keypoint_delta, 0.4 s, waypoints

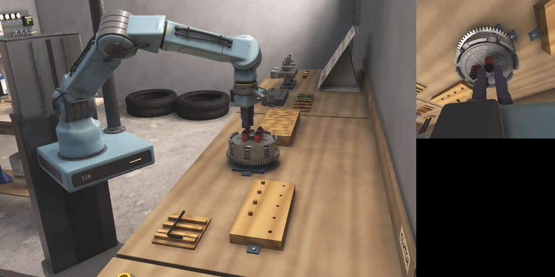R 90 346 1029, 1 100 1, 67 -1 74, 14. Base. Camera 460, -2 35 94, 100 5 0

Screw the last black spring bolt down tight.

R500500501510500509491500490
